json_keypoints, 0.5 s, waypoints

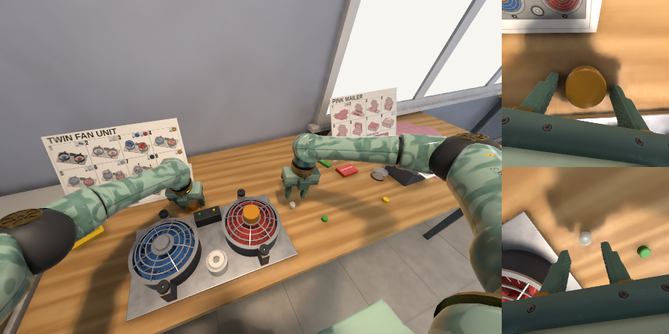R 470 -312 881, 0 0 -100, -26 -97 0, 44. L 607 46 820, 19 -5 -98, -26 -97 0, 74. Base. Camera 144 -28 1384, 70 -25 -67, -34 -94 0
{"right": {"points": [470.2, -312.1, 1001.2, 478.5, -280.9, 881.3, 462.2, -342.4, 881.1]}, "left": {"points": [584.1, 51.8, 937.9, 594.5, 1.0, 820.0, 618.9, 91.5, 820.4]}, "base": [0.0, 0.0, 0.000]}

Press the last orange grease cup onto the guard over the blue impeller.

{"right": {"points": [470.5, -311.1, 1001.5, 478.9, -280.0, 881.6, 462.6, -341.5, 881.4]}, "left": {"points": [584.4, 52.6, 936.7, 600.4, 21.1, 818.9, 614.4, 73.0, 819.2]}, "base": [-0.3, 0.4, 0.001]}
